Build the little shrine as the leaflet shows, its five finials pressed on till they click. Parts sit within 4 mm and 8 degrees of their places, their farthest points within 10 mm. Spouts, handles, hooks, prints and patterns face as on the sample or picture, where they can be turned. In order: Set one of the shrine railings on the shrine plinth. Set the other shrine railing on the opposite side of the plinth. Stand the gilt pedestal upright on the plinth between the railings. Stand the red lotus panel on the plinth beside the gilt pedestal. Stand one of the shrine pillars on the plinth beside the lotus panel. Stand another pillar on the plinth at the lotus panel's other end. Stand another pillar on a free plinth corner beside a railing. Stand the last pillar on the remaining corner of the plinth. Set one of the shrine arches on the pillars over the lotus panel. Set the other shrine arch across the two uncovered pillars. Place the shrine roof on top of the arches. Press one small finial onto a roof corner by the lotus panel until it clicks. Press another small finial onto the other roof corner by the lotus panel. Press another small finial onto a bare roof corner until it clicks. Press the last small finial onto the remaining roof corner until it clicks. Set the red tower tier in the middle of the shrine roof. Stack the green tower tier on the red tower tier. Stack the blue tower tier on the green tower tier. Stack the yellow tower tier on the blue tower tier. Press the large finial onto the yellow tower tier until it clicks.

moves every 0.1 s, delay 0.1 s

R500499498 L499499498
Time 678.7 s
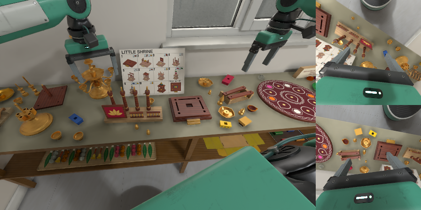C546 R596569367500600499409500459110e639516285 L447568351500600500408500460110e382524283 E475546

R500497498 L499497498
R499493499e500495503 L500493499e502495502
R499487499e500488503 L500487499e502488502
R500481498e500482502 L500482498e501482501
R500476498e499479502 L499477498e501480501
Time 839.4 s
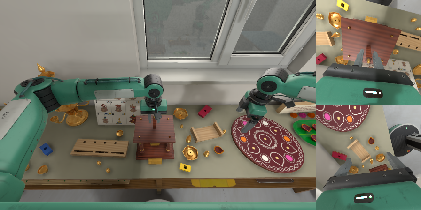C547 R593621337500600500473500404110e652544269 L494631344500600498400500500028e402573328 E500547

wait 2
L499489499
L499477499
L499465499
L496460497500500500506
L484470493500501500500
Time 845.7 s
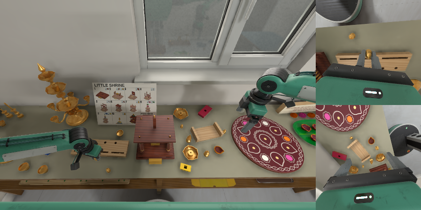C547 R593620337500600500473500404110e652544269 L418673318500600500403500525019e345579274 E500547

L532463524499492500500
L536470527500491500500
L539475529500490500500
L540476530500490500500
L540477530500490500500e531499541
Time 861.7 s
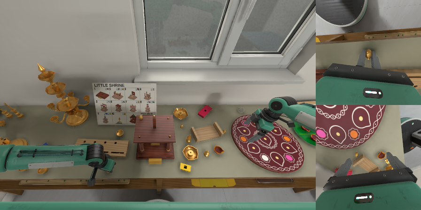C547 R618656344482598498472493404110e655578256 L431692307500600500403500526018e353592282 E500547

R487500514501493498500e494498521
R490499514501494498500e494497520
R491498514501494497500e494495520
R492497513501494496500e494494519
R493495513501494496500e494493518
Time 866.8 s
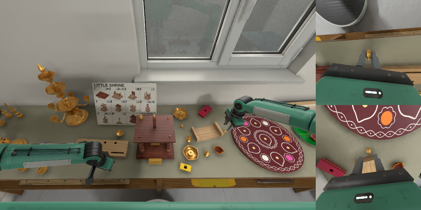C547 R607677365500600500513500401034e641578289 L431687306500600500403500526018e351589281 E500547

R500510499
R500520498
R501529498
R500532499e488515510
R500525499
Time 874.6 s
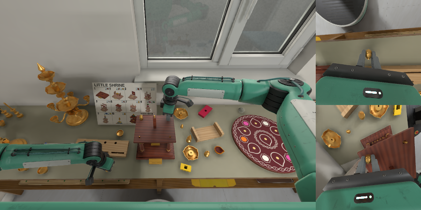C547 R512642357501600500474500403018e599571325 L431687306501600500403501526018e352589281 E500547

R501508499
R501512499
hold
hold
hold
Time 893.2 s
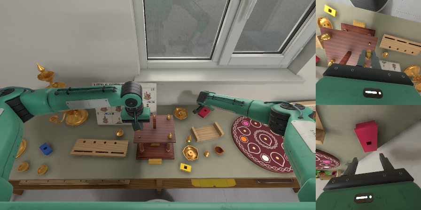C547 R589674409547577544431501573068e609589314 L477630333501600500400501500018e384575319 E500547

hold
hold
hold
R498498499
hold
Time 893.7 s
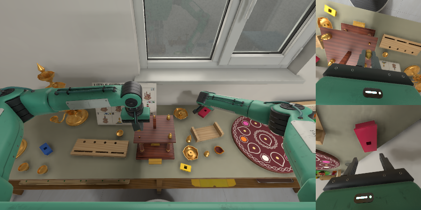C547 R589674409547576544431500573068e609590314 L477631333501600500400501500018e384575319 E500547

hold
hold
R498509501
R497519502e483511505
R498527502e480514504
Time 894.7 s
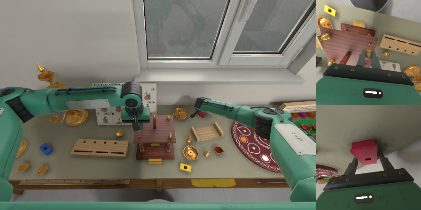C547 R587689411546577544431500573068e601597315 L477631333501600500400501500018e384576319 E500547

R500499498
R500499498500500500460
R500499499500500499460
R499498499500500499460
R499498499500500500490
R500499499500500500490
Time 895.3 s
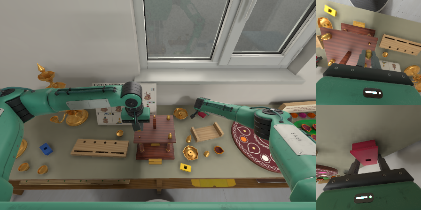C547 R587689411547577544431500573053e600598316 L477631333501600500400501500018e384576319 E500547

R500499499501500500490
hold
R500499499500500500500
hold
hold
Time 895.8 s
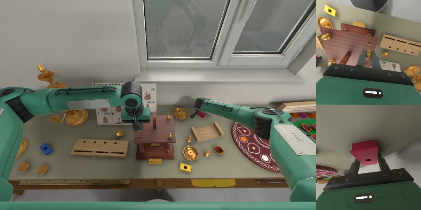C547 R587689411546577544431500573053e600598315 L477631333501600500400501500018e384576319 E500547

hold
R500496499 L500506499
R500492499 L500513499
R500487499 L501515499
R499485499 L501513499
R500489499 L500507499
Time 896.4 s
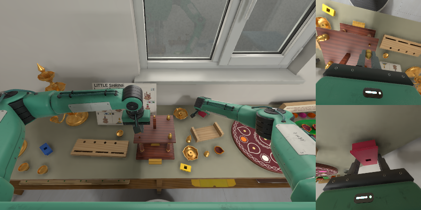C547 R587687411547577544431500573053e602597315 L477635333501600500400501500018e384578319 E500547

R500494499
hold
hold
L499501493
L498503487
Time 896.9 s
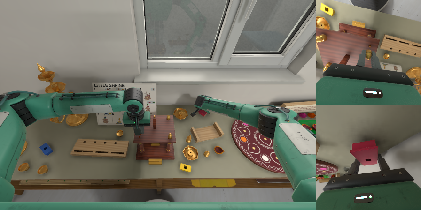C547 R587684411547577544431500573053e603595315 L477638333501600500400501500018e384579318 E500547

L498505489500500501500
L498505495
L499506498
R500499499 L500506499
L500505499
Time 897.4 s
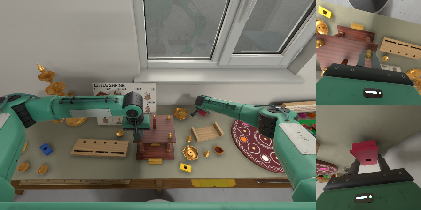C547 R587684411547577544431500573053e603595315 L476640329500600500400500500018e384581318 E500547

L500504499
L500505499
L500505499
hold
hold
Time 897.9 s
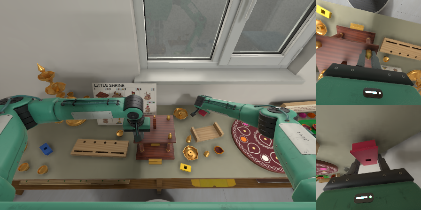C547 R587684411547577544431500573053e603595315 L476643330500600500400500500018e384583317 E500547

L499501499
L499500499499500500510
L499500499500500500506
L499500499500500500500
hold
L500498499
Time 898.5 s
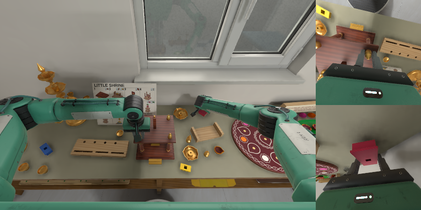C547 R587684411547577544431500573053e603595315 L476643329500600500400500500024e384583317 E500547

L500493499
L500489499e501491503
L500492498e500493502
L500497498
hold
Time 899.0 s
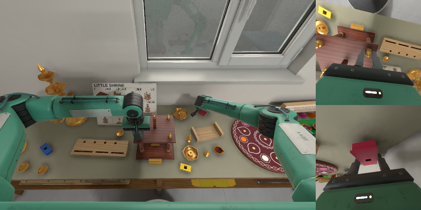C547 R587684411547577544431500573053e603595315 L476641329500600500400500500024e384580318 E500547

L499499499500500500476
hold
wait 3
L500500499
L500502499
L500506499
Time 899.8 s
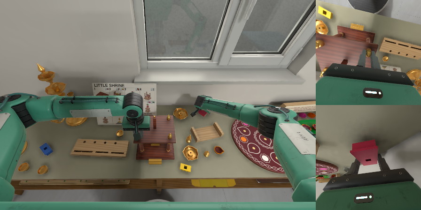C547 R587684411547577544431500573053e603595315 L476641329500600500400500500015e384581318 E500547

L500511499
L499515499
L498518498
L498518498
hold
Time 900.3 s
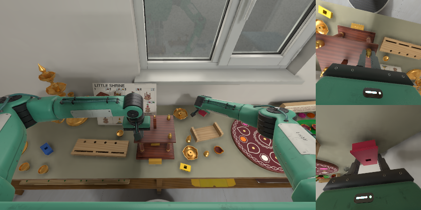C547 R587684412547577544431500573053e603596317 L476641331500600501400500500015e384581319 E500547

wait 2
L498518498
hold
L498517498
L498509498
L498502498499500500514
L499500498
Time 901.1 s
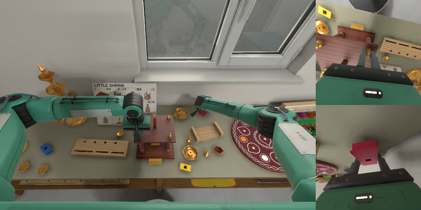C547 R587684411547577544431500573053e602596316 L476641330500600500400500500015e384581318 E500547

hold
hold
hold
hold
hold
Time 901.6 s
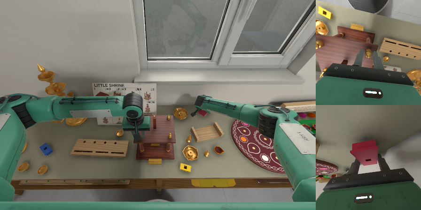C547 R587684411547577544431500573053e603595315 L476641329500600500400500500029e384581318 E500547

R499486499 L500494500
R498470498500499500500e511483502 L500486499
R496456496500497500500e518475500 L500478498
R493451493500494500500e521474497 L496475499
R487454488500489500500e523475494 L482479500500502500500
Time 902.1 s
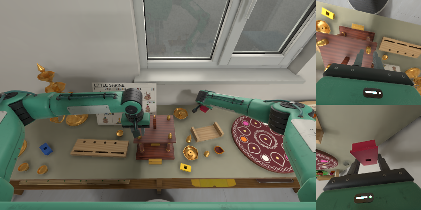C547 R586670410545577546429500570053e609588315 L476634329500600500400500500029e383578318 E500547

R481463483500485500500 L465486500500505500500
R477473481500483500500 L452495500500506500500
R476481480500482500500 L446501501500506500500e459491466
R476486480500481500500 L445505501500507500500
R477486480500481500500 L445505501500507500500
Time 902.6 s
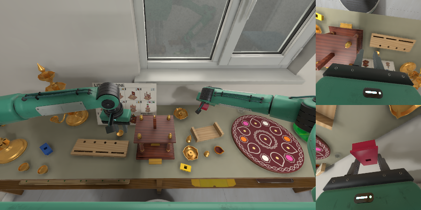C547 R576655401530577557411500546053e622578309 L454630331500600500400500510029e367573307 E500547

R477486480500481500500 L446506500500507501500
R477486479500482501500e512488492 L446506501500507501500
R478486479500482501500 L446506501500507500500
R477486479500481500500 L445505501500507500500
R477486478500481500500 L445505501500507501500e480491461
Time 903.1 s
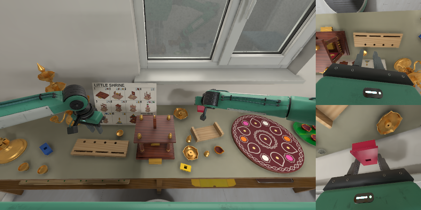C547 R563647390508577564401500513053e630572303 L425633332500600500403501523029e348569283 E500547

R477486479500482500500 L446505501500507501500e484488465
R477486479500482501500 L447505501500507500500
R477486479500481501500 L446505501500507500500
R476485480500481500500 L446505501500507501500
R475486481500482500500 L446505501501507501500
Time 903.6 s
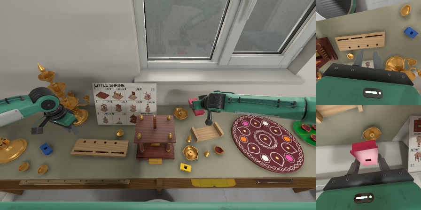C547 R550640379485577563403500477053e635568299 L395637334500600499407500536029e339565263 E500547

R474486484500482501500e498488503 L446506501501507500500
R473485486500481501500e497484505 L446505501500507500500
R471485488500481500500 L446505501500507501500
R470485490500482500500 L447505501500507501500
R470486490500482501500 L446505501500507500500
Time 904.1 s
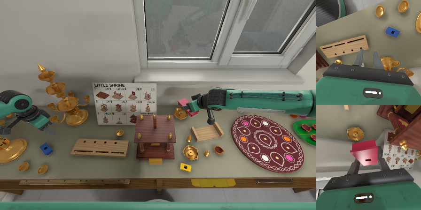C547 R535633372465577553416500445053e635561300 L365640335500600500412500548029e336562250 E500547

R470485490500481501500 L447504501500507500500
R471485491501481501500e486482513 L447504500501506501500
R471485491501482500500e483479515 L449505500501506501500
R470485490500482500500 L458504501500506501500
R470485490500482500500 L471502501500504500500
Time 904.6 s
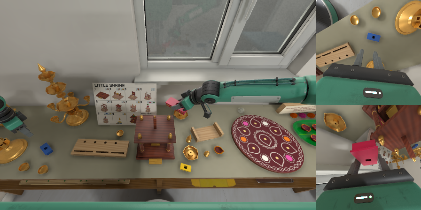C547 R519626367449577538441500420053e628552307 L336644337500600500419500558029e336562246 E500547

R472485490500481501500 L486500500500502501500
R472485489500481501500 L496498499
R472485489501482501500
R472486489501482500500
R472485490500481500500
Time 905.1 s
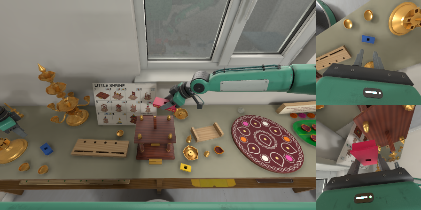C547 R503618361438577518472500404053e620548313 L331645337500600500421500561029e336562247 E500547

R473486489500482501500e481508513
R479489491501485501500
R486491493501489500500
R493494495
hold
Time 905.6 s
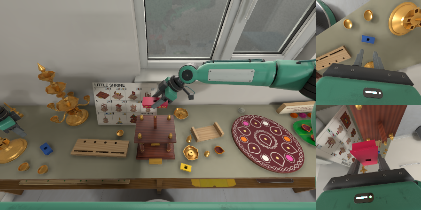C547 R491612357436577501499500400053e612551319 L331644337499600500421500561029e336562247 E500547

hold
hold
L501499499
hold
R503500499 L502499498
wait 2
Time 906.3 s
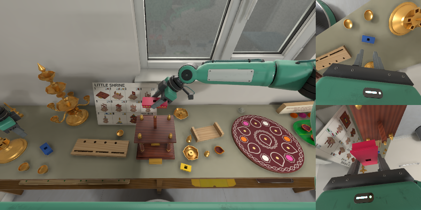C547 R491612357436577501499500400053e611551319 L331644337499600500421500561029e336562247 E500547

hold
R503499489500499500500
R504500478
R505500473500499501500e507495495
R505500474500498501500e507495495
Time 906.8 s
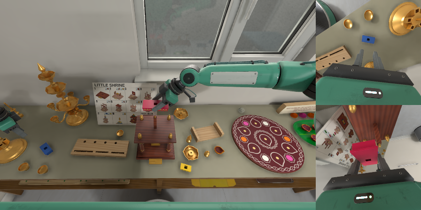C547 R492613351436577500499500400053e613551318 L331644337499600500420500561029e336562247 E500547

R505505478e507502496
R504510483e504506498
R502513490e499506501
R502512496
R502510498
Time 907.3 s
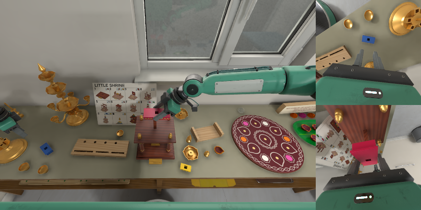C547 R493617343435576499501500400053e616551316 L331645337499600500420500561029e336562247 E500547

R501513498
R501515499
R501517499
hold
R500514498
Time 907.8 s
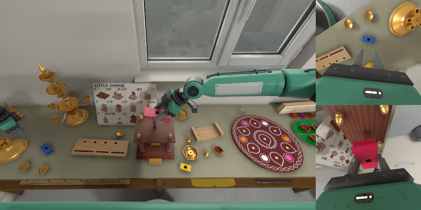C547 R494619344434575500501500400054e617553317 L331645338499600500420500561029e336562248 E500547

hold
hold
R498498498
R498489499499499498500
R497481504500500495500
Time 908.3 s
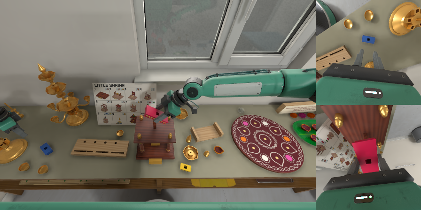C547 R494619343435576499501500400053e616553316 L331645337499600500420500561029e336562247 E500547

R499481507500500492500e485476507
R499489510500500489500
R498496512500500487500
R498500514500500486500
R499501514500500486500
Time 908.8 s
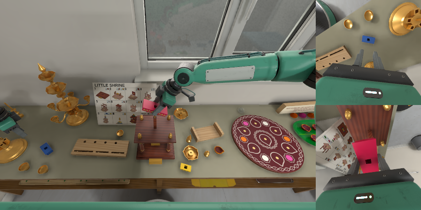C547 R492614349451587499501499400053e608543320 L331644337499600500420500561029e336562247 E500547

R499500513501500486500
R499500512501500487500
R499500510500501489500
R500500507500501492500
R501499503
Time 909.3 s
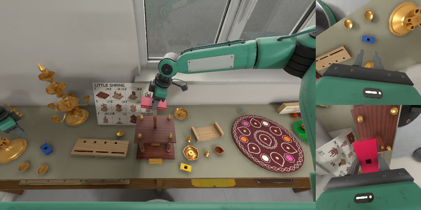C547 R492614356473596499500499400053e593536326 L331644337499600500420500561029e336562247 E500547

hold
L502498499
hold
R501499496500500499500e494497501
R502501485500499496500e492491500
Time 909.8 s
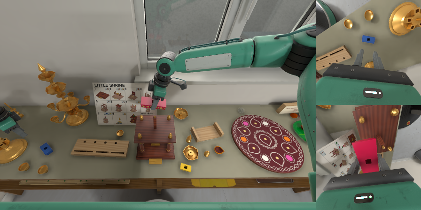C547 R492614356475597500500499400053e591535326 L331644337499600500420500561029e336562247 E500547

R504503473501499493500e491487499
R506507468501499491500e489488500
R506510471500500492500e488492501
R504514482499500495500
R502514493
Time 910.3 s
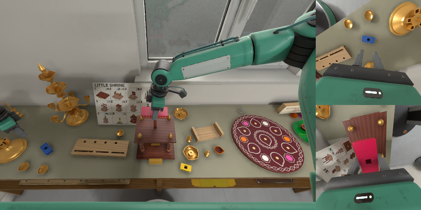C547 R494618344487599500501500400053e587528326 L331644337499600500420500561029e336561247 E500547

R502511499500500500500
R502508499
R501506499
R501504499
R501502499
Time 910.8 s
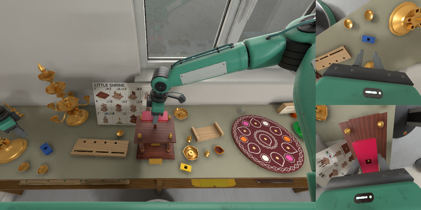C547 R494624343488599500501500400053e586531327 L331644337499600500420500561029e336562247 E500547

hold
hold
hold
R501513499
R501527499e492515506
R501534499e489519507
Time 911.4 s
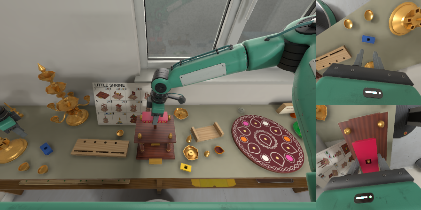C547 R494626343488599500501500400053e585533328 L331644337499600500420500561029e336562247 E500547

R501532499e491518506
R502527498
R501520499
R501514499
R502516499
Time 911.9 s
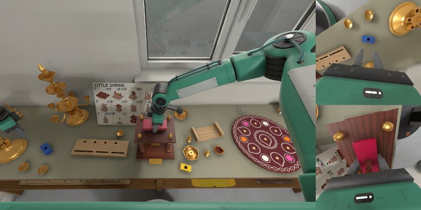C547 R493641343487599500501500400053e582541330 L331644337499600500421500561029e336562247 E500547

R502516499
hold
hold
hold
R502507498500500499509
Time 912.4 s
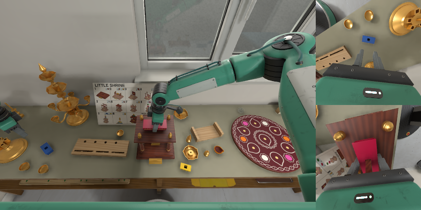C547 R493641345487599500501500400053e582542331 L331644338499600500420500561029e336562249 E500547

R502499498500500500500
R501497499500500506500
R500496499500500513500e524507495
R500496498501500516500
R500497498501501516500
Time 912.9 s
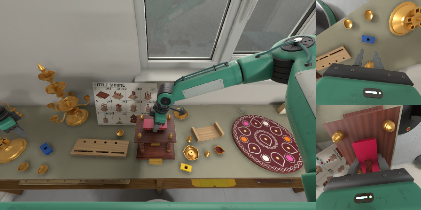C547 R494640343476597500501500400054e588543328 L331644337499600499420500561029e336561247 E500547

R500498499500501516500
R500501500500500515500
R501504500500500509500
R501507499500500502500
R501507499500500498500
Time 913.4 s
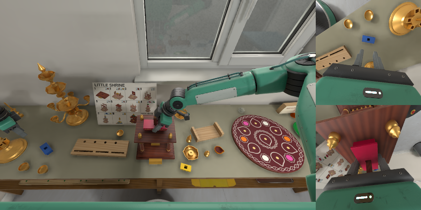C547 R492641343454589500501500400054e601552325 L331644337499600500420500561029e336562247 E500547

R501506499
R501504499500500499500
R502504499500500499500
hold
hold
